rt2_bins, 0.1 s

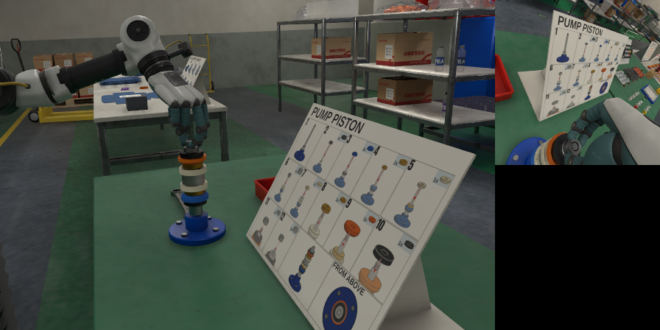R 578 -463 1003, 1 1 -100, 45 -89 0, 14, tips 14 31 124, 24 60 125, 6 61 124, -10 40 58, -21 40 52. Base. Camera 333 -1316 1209, 38 88 -29, 91 -40 -4

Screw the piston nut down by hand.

0 128 128 128 128 129 115 255 128 126 128 128 129 129 128 129 129 128 128 128 128 128 128 128 128 128
